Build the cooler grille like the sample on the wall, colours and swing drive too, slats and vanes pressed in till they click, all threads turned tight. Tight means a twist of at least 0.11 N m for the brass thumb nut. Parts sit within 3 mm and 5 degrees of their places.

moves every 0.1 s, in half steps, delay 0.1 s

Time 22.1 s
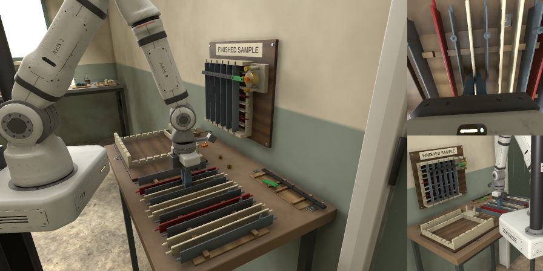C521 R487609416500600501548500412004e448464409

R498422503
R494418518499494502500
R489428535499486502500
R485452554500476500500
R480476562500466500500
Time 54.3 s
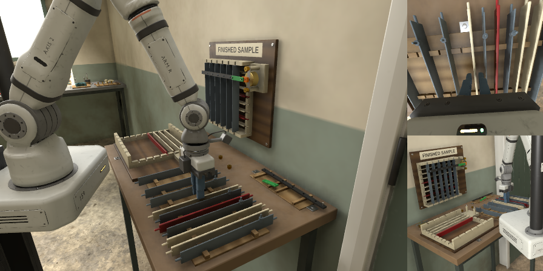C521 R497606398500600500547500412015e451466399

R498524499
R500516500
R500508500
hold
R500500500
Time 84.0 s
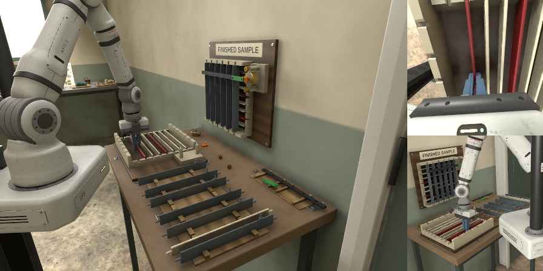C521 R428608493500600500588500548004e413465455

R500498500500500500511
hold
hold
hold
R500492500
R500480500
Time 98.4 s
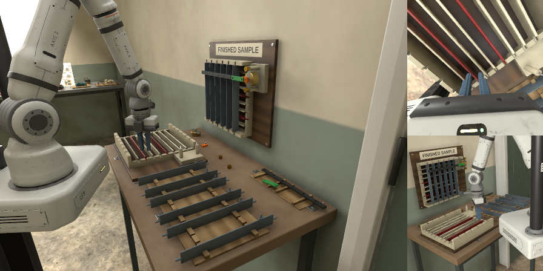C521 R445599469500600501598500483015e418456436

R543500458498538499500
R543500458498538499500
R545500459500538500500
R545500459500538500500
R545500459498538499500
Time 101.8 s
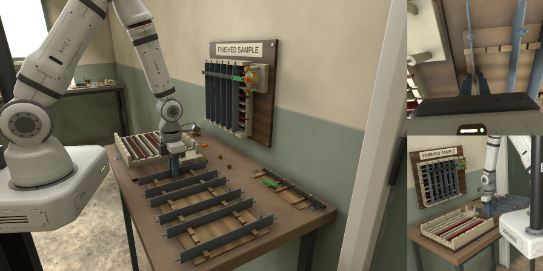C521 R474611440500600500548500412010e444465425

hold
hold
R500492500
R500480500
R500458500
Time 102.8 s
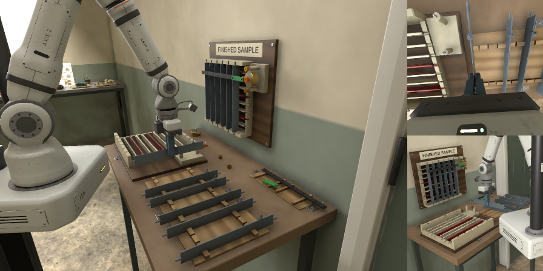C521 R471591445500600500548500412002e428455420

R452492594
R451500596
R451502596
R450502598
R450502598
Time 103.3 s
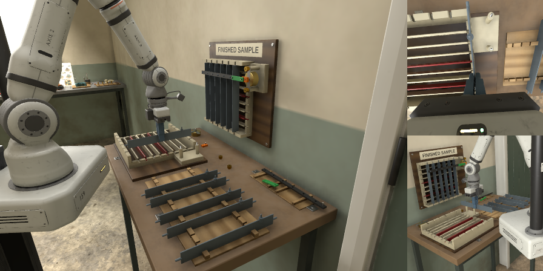C521 R459589471500600500548500412002e421455429

R450502598
R450502598
R450502598
R451502596
R451500596
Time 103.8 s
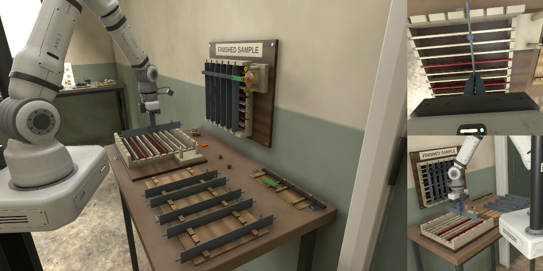C521 R445589497500600500548500412002e416459442

R451500596
R451502596
R457508581
R469520561
R481526536
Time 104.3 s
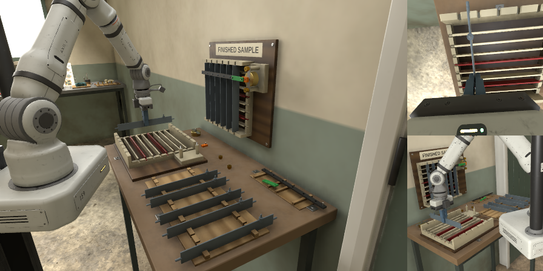C521 R433591521500600500548500412002e411465456

R493522517
R498514503
R500508500
hold
R500502500
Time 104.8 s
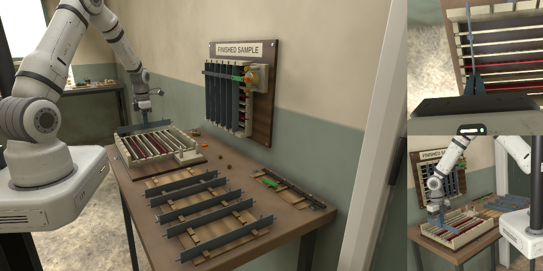C521 R431595524500600500548501412002e411469461

hold
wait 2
R500506500
R500512500
R500516500
R500516500
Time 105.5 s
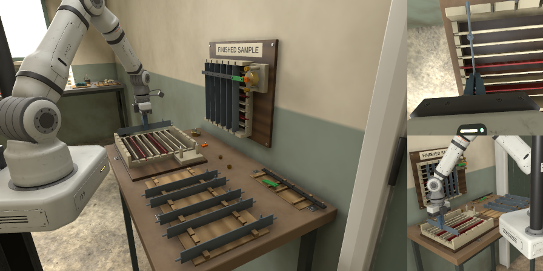C521 R431597524500600500548501412002e411470462

R500516500
R500516500
R500514500
R500514500
R500512500
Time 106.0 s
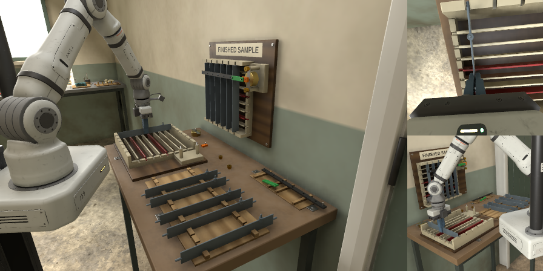C521 R431601524500600501548501412002e412472465

R500512500
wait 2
R500508500
R500504500
R500500500
R500498500
hold
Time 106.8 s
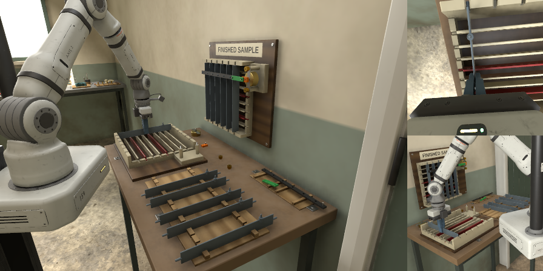C521 R431601524500600500548500412002e412472465

hold
R500498500500502500513
hold
hold
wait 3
R500492500
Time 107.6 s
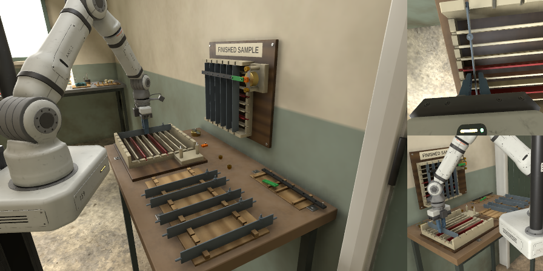C521 R431601524500600500547500412015e412472465

R500480500
R503462495
R508444486
R520444463
R534466434
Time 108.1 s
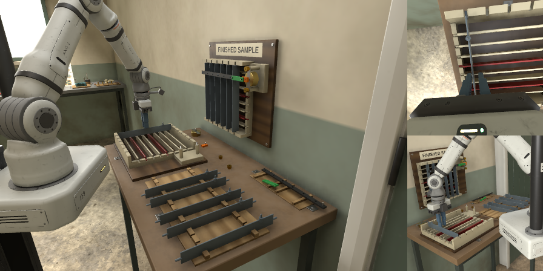C521 R432592522500600501547501412015e411468460

R544488412
R548496406
R548498406
R550500407
R550500407
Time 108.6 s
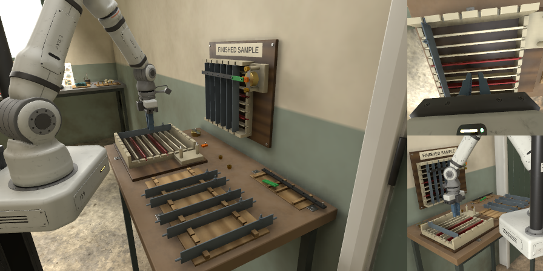C521 R444589499500600501547501412015e414460446

R548500406
R548500406
R548500406
R550500407
R548500406
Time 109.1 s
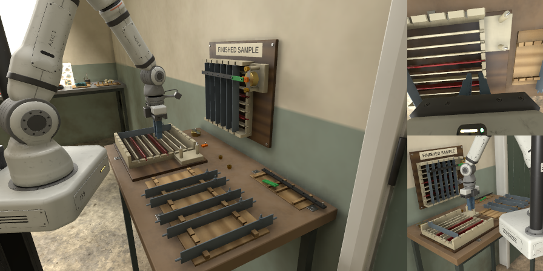C521 R457589473499600501547501412015e419455432

R548500406
R550500407
R550500407
R550498407
R550500407
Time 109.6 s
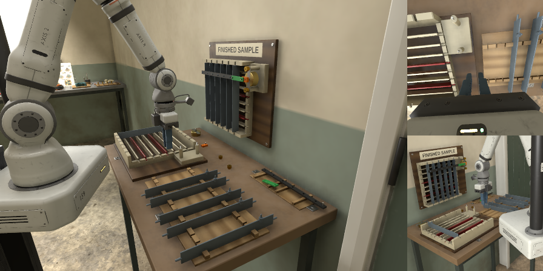C521 R470589448500600501547501412015e424453421

R550500407
R547510412
R541528422
R533546443
R520554470
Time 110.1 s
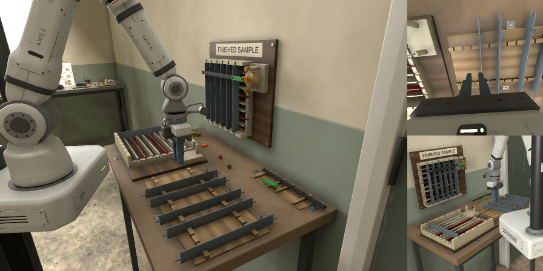C521 R482593425500600501547501412015e431455411

R509548489
R502532497
R501518498
R500510500
hold
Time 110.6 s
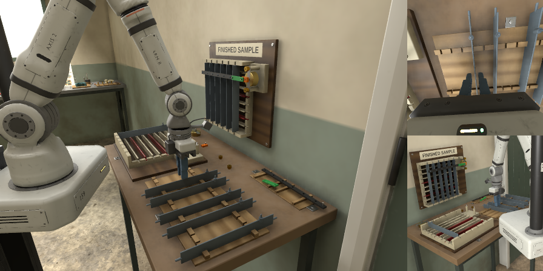C521 R484602422500600500547500412015e442460412

hold
hold
R500510500
R500522500501498498500
R503530499
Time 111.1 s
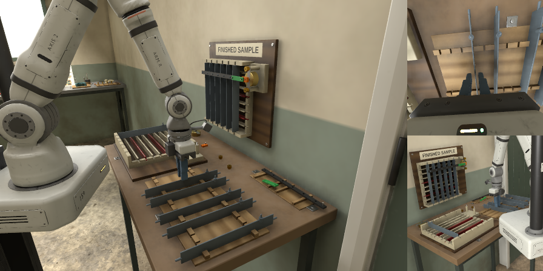C521 R484605422500600500548500412015e444462412

R501530498
R500524500
R500516500
R500508500
R500504500
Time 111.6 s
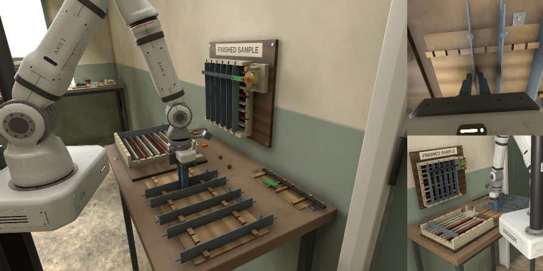C521 R484610422501600501548500412015e449465413

hold
hold
hold
R500500500500500500485
hold
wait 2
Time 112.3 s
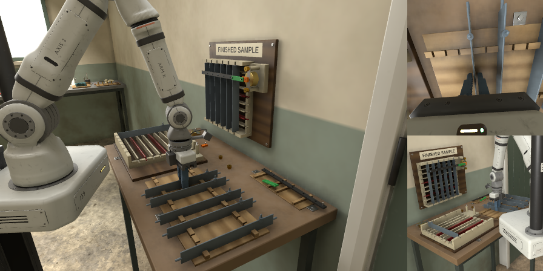C521 R484611422501600501548500412007e449465413

hold
hold
R500492500
R500480500
R498458499
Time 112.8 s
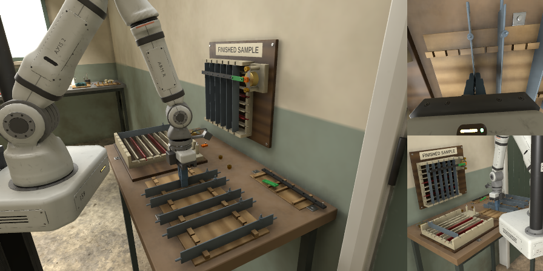C521 R484610422501600501548500412002e449465413

R499432502
R492418514
R480420537
R466440561
R457470581
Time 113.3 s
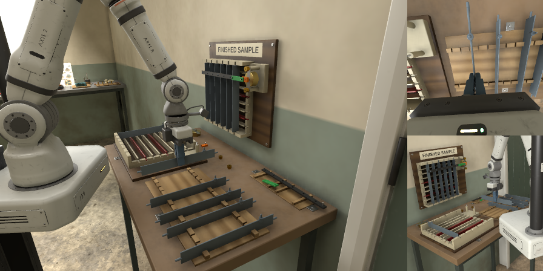C521 R481592427501600500548500412002e433456412

R453492593
R451500596
R449502595
R449502595
R451502596
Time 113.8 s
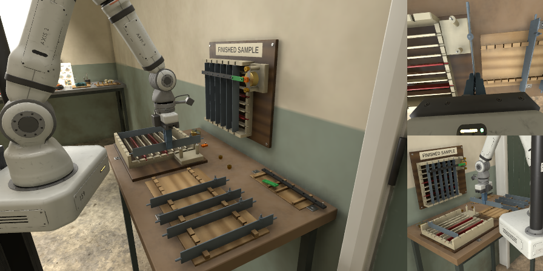C521 R468589452501600500548500412002e424454421

R451500596
R451500596
R451502596
R450502598
R450502598
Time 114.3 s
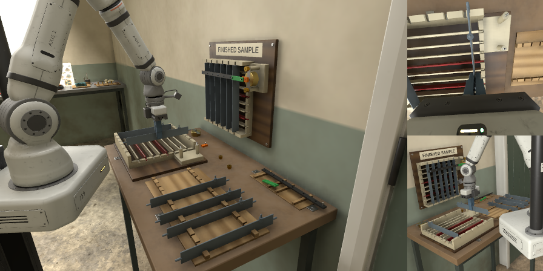C521 R455589478501600500548500412002e419455433

R451502596
R451502596
R451502596
R452502594
R460508581
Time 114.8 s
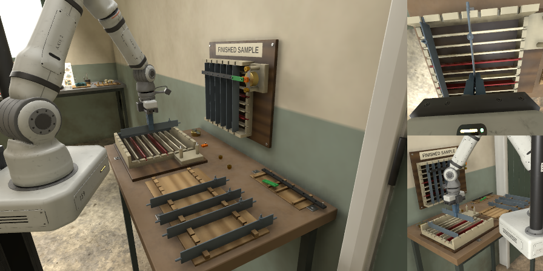C521 R442590504501600500548500412002e414460446

R470520559
R481526536
R492522514
R498514503
R500508500
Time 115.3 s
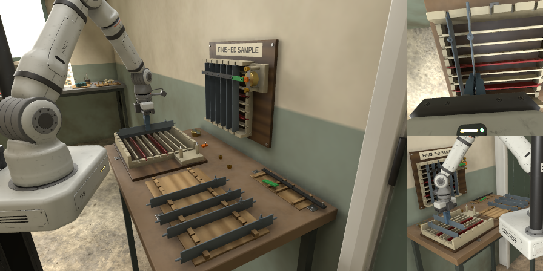C521 R436595515501600501548500412002e413466456

R500504500
hold
hold
hold
R502506501
R502512501
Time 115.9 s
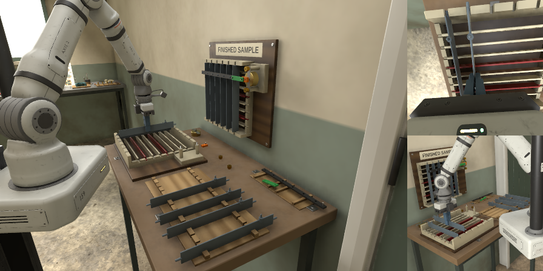C521 R436595515501600501548500412002e413466457

R500516500
R500516500
R500516500
R500516500
R500514500
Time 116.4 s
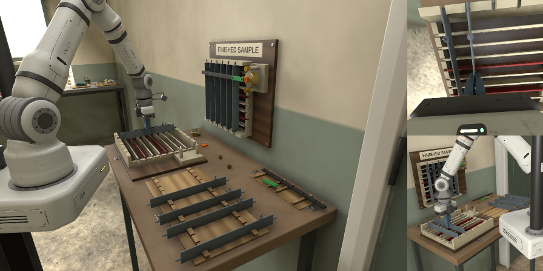C521 R436599515500600501548500412002e414468459

R500514500
R500512500
R500512500
hold
hold
R500508500
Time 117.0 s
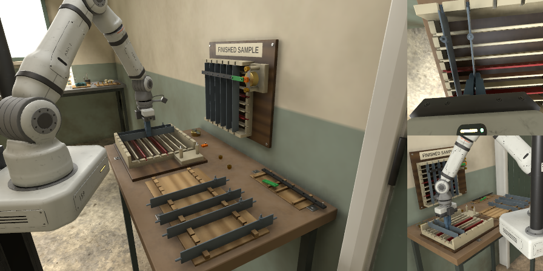C521 R436601515501600501548501412002e415469460

R500504500
R500500500
R500498500
hold
hold
R500498500500500500513
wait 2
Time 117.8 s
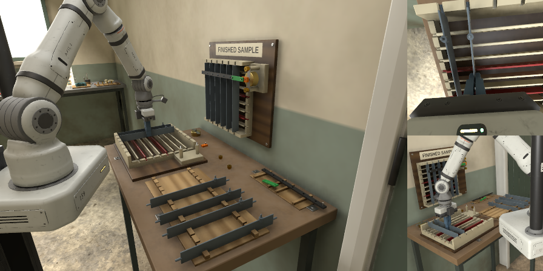C521 R436601515501600501548500412002e414469460

hold
hold
hold
R500492500
R500480500
R503460495
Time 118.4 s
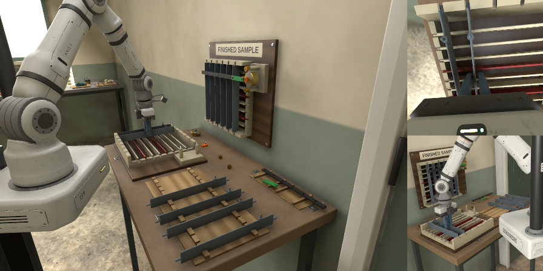C521 R436601515501600501548500412015e414469460

R506436485
R518436462
R535458432
R548482410
R552494403
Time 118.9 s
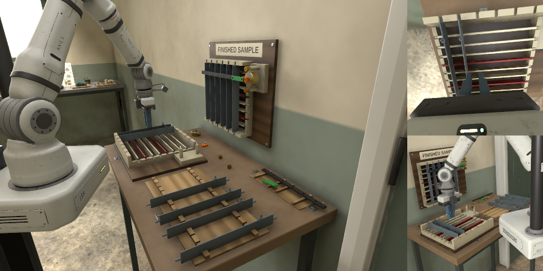C521 R440588507501600501548501412015e413461448

R550498402
R550500402
R550500402
R550500402
R550500402
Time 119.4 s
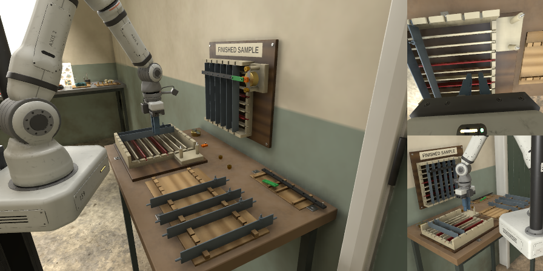C521 R455587478500600501548501412015e418454431

R553500401
R553500401
R553500401
R550500402
R552500403
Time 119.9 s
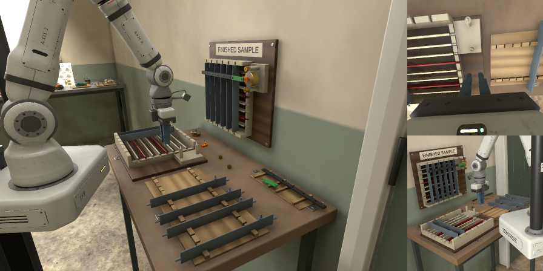C521 R468587454500600501548501412015e422453421

R553500401
R553498401
R553500401
R552500403
R548514410
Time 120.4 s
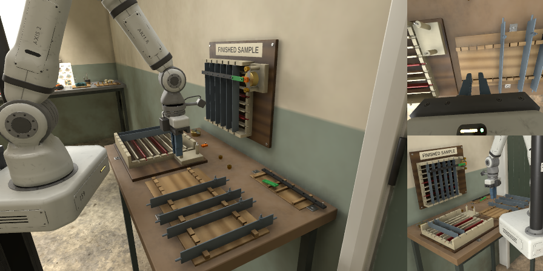C521 R481587428501600501548501412015e427453411

R541536422
R531554447
R518562473
R506554490
R501536498
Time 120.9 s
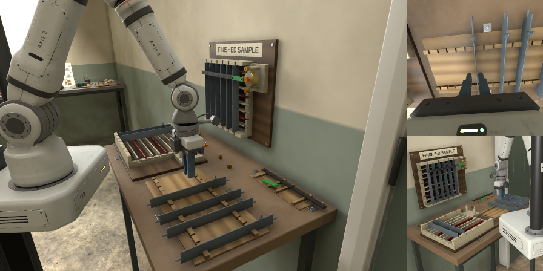C521 R490598410500600501548501412015e443460405

R500520500498500499500
R500510500
hold
R500500500
hold
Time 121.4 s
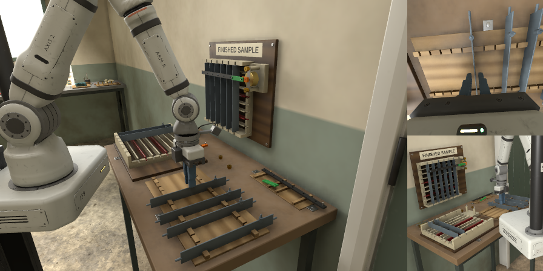C521 R490602410501600500548500412015e445462405

hold
R500512500
R500524500
R502530501
R500530500
R500524500
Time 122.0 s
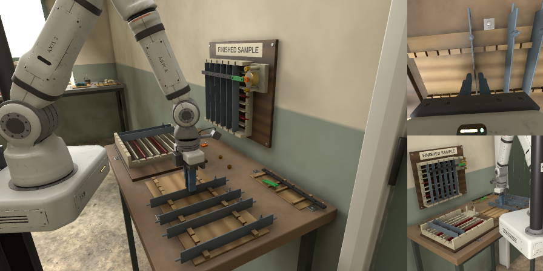C521 R491607410501600500548500412015e450465406

R500516500
R500508500
R500504500
hold
hold
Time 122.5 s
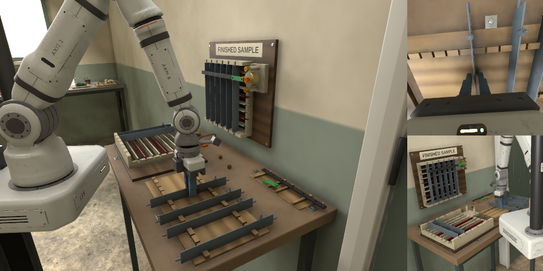C521 R491611410501600500548500412015e452467406

hold
R498500499500502500485
hold
hold
hold
hold
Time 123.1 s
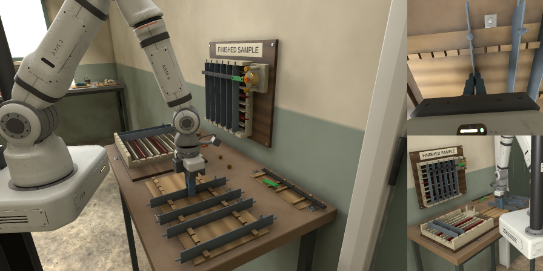C521 R491611410501600500547500412003e452467406

hold
R500492500
R500480500
R499456502
R499430502
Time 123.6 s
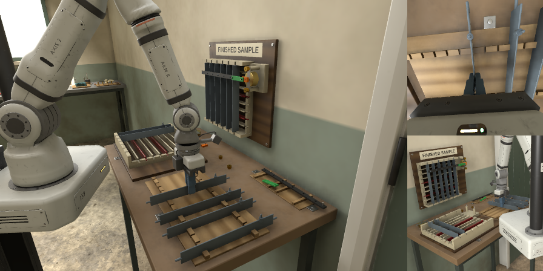C521 R491608410501600500547500412002e450465406

R491418516
R478420541
R466442566
R457472586
R452492594
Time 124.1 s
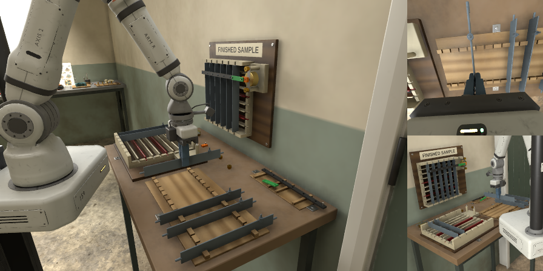C521 R484589423501600500547499412002e431454410

R450500598
R450502598
R450502598
R450500598
R450500598
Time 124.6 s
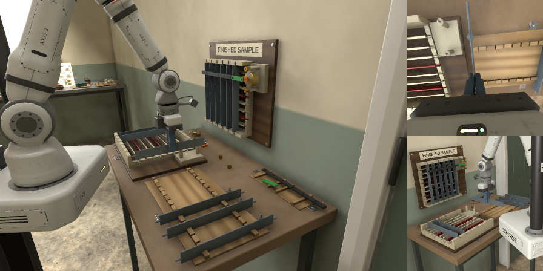C521 R472589447501600499547499412002e426454419

R450500598
R450502598
R450502598
R450502598
R451500599
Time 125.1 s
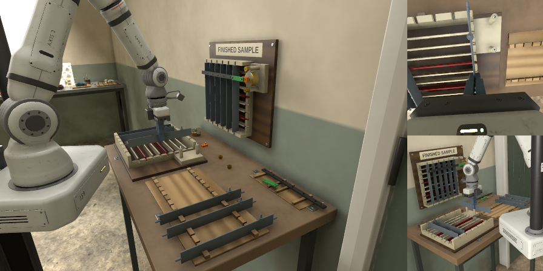C521 R458589473501600500547499412002e421455431

R451502599
R451502599
R450502598
R457506586
R468520562
